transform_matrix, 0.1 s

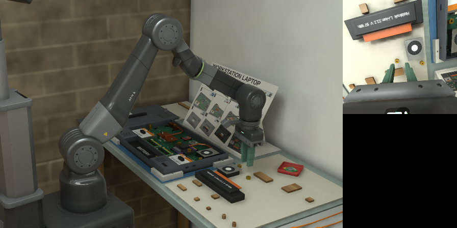R 579 -198 70, 0 1 -100, 26 97 0, 28. Base. Camera -621 -1327 827, 58 74 -34, 79 -61 1
matrix: -0.966 0.258 -0.003 0.579 0.258 0.966 0.006 -0.198 0.004 0.005 -1.000 0.070; gripper: 0.028
base: 0.000 0.000 0.000

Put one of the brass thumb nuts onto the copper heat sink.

matrix: -0.966 0.259 -0.001 0.579 0.259 0.966 0.001 -0.210 0.002 0.000 -1.000 0.055
